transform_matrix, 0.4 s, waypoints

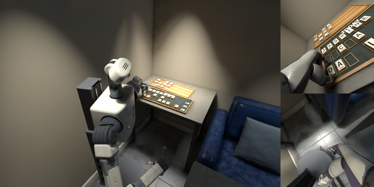R 285 -30 623, -74 26 -62, 68 25 -69, 96, tips 15 -12 123, 21 106 124, 4 106 125, -13 107 122, -28 104 102. L 77 619 810, 0 2 -100, -34 -94 -2, 27, tips 14 -18 124, 15 -76 125, 7 -43 68, -10 -42 59, -22 -40 54. Base. Camera 371 -682 1672, -21 81 -54, 97 24 -2
right matrix: 0.030 0.675 -0.737 0.285 0.932 0.248 0.264 -0.030 0.361 -0.695 -0.622 0.623; gripper: 0.096; thumb: 0.015 -0.012 0.123; index: 0.021 0.106 0.124; middle: 0.004 0.106 0.125; ring: -0.013 0.107 0.122; little: -0.028 0.104 0.102
left matrix: 0.940 -0.342 0.001 0.077 -0.342 -0.939 0.025 0.619 -0.008 -0.024 -1.000 0.810; gripper: 0.027; thumb: 0.014 -0.018 0.124; index: 0.015 -0.076 0.125; middle: 0.007 -0.043 0.068; ring: -0.010 -0.042 0.059; little: -0.022 -0.040 0.054
base: 0.000 0.000 0.000

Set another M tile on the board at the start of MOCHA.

right matrix: 0.030 0.675 -0.737 0.285 0.932 0.248 0.264 -0.030 0.361 -0.695 -0.622 0.622
left matrix: 0.911 -0.413 0.006 0.182 -0.413 -0.910 0.025 0.738 -0.004 -0.025 -1.000 0.829; middle: 0.007 -0.044 0.074; ring: -0.010 -0.041 0.066; little: -0.022 -0.040 0.059
